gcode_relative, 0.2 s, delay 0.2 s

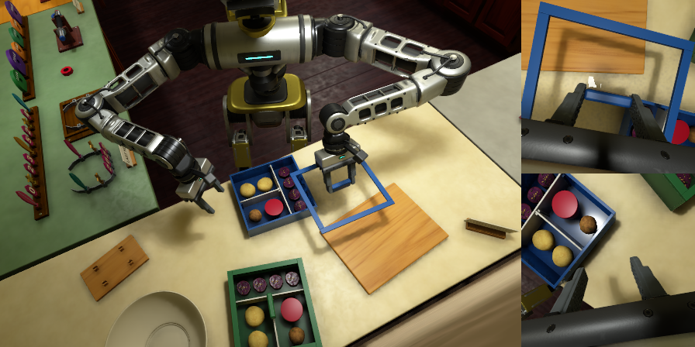R 426 -150 149, 12 32 -94, 94 -34 0, 59. L 395 205 141, 35 13 -93, 35 -94 0, 59. Base. Camera 854 44 940, -54 -7 -84, 1 100 -9

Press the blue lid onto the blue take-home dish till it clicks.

T2 G91 G1 X-8.5 Y-47.1 Z-0.5 A0.0 B0.0 C-0.6 S49.3
